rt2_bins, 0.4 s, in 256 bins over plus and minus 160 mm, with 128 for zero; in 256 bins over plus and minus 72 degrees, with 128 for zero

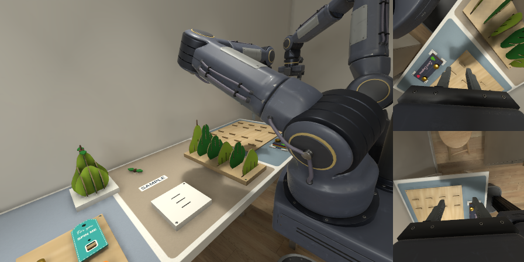R 380 -433 206, 0 0 -100, -100 0 0, 67. L 357 -103 146, 0 0 -100, 77 64 1, 36. Base. Camera -4 543 343, 72 -61 -32, -66 -74 -8

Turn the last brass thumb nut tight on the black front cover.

1 128 128 128 128 128 128 100 128 128 128 128 128 128 172 128 128 128
